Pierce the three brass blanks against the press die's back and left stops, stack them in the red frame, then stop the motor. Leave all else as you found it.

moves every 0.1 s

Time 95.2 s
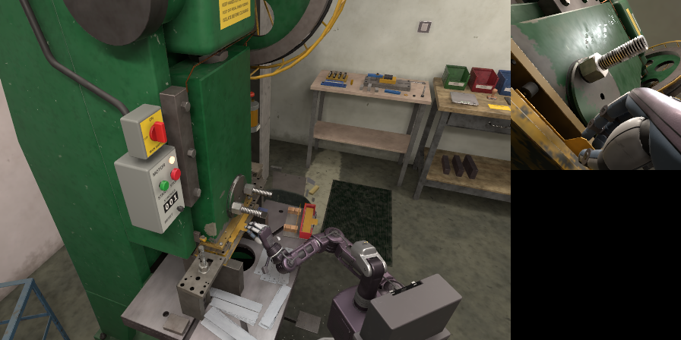C535 R492735483420500560501400502007t512530605i520550606m505549605r492535551l482533546e581767497

R519499495502495499500l501500503e520494512
R516499495501495499500r500500502l500500502e517496510
R508500497e509498505
R500501499500499500500l500500501
Rr500499501
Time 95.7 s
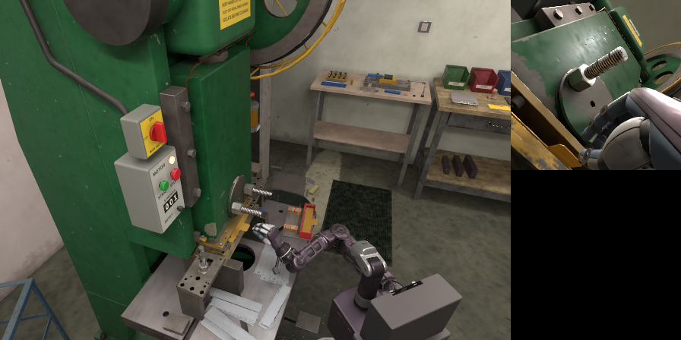C535 R498735481416500555500400500007t512530605i520550606m505549605r492535554l482533549e586765501

hold
R499501501
hold
hold
hold
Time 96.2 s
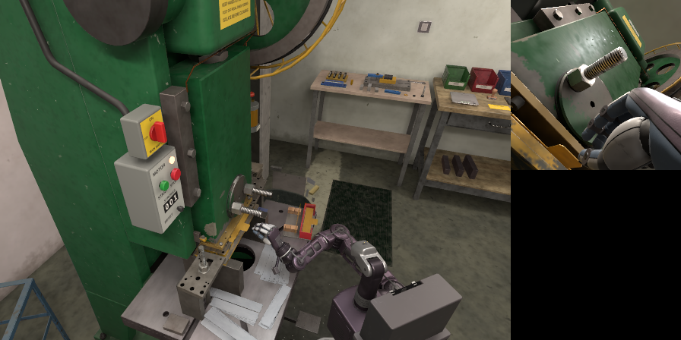C535 R498735481416500555500400500007t512530605i520550606m505549605r492534555l482533550e587765501

hold
hold
hold
hold
hold
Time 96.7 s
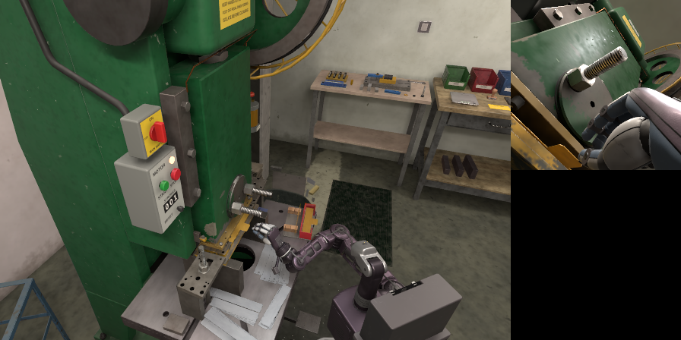C535 R498735481416500555500400500007t512530605i520550606m505549605r492534555l482533550e587765501

hold
R507500507499500497500e510505506
R518500515498499495500e525509514
R532500525497499492500
R541499531496499490500
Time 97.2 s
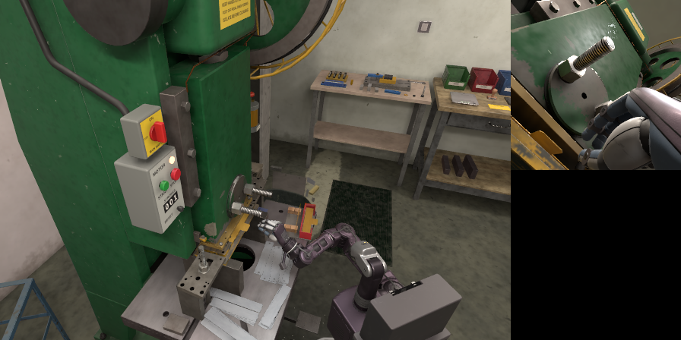C535 R506735487416507554493400503007t512529605i520550606m505549605r492534555l482533550e596767506

R548499534495499489500e568487517
R552501537495500487500e577485511
R554503537494500486500e581487503
R555506537493500486500e582490494
R555509536493501486500e582490485
